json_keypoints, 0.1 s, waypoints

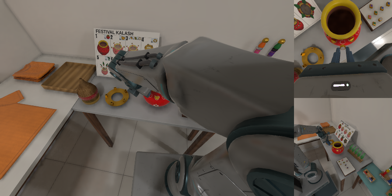R 365 184 152, 36 -25 -90, -59 -81 -1, 18. Base. Camera 0 155 557, 64 4 -77, 6 -100 0
{"arm": {"points": [321.1, 214.7, 259.8, 375.8, 199.7, 152.3, 353.4, 168.7, 152.1]}, "base": [0.0, 0.0, 0.000]}

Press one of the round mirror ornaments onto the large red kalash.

{"arm": {"points": [333.5, 206.9, 228.6, 386.7, 191.1, 120.6, 365.4, 161.2, 120.7]}}
